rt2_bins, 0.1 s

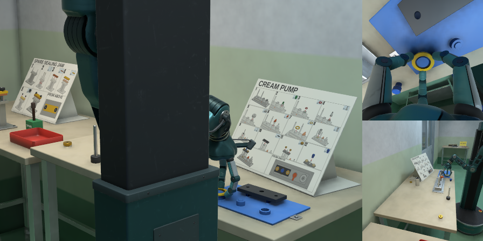R 86 -384 878, 0 0 -100, -52 85 0, 47, tips 0 -31 152, 28 16 152, -28 16 152. Base. Camera -934 682 1397, 72 -66 -22, -67 -74 0

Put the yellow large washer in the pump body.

0 128 128 131 128 128 128 200 128 128 128 128 128 128 128 128 128 128 128 128
